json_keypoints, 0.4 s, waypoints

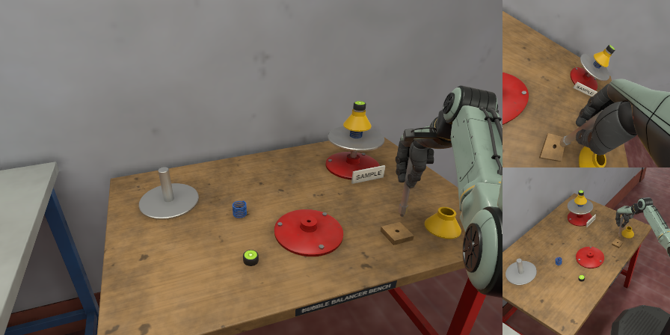R 492 -142 185, 0 0 -100, 99 -16 0, 5, tips 20 43 148, 32 66 150, 8 67 150, -13 51 67. Base. Camera -183 350 669, 85 -13 -51, -17 -99 -4
{"arm": {"points": [492.2, -142.1, 305.3, 480.0, -140.0, 185.3, 504.3, -143.8, 185.3], "thumb": [19.9, 42.7, 148.2], "index": [31.6, 66.0, 150.1], "middle": [8.0, 66.7, 149.9], "ring": [-13.5, 51.2, 67.3]}, "base": [0.0, 0.0, 0.000]}

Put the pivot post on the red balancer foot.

{"arm": {"points": [492.0, -142.1, 311.5, 482.0, -140.2, 191.5, 501.8, -143.4, 191.5], "thumb": [21.6, 59.4, 143.2], "index": [29.2, 57.0, 146.5], "middle": [7.5, 59.0, 146.1], "ring": [-13.4, 50.4, 67.9]}}
